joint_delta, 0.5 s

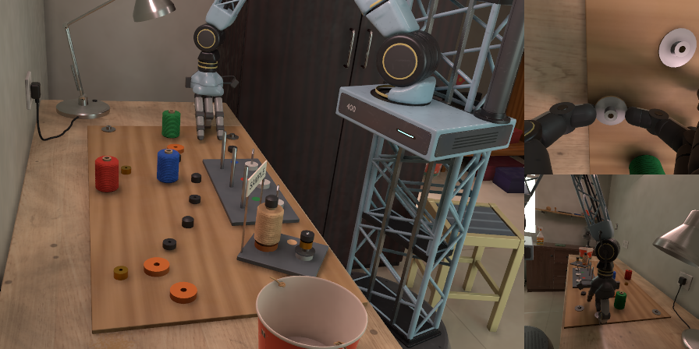R joints 65 40 12 115 -16 26 -116, 398 -476 25, 1 2 -100, 27 96 2, 33, tips 0 -30 158, 30 112 167, 0 26 160, -30 112 167. Torso joints 526. Camera 1171 1009 623, -52 -75 -41, -85 52 11

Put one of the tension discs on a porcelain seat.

R489398549592484517464485t500503499i500490506m500495498r500489506
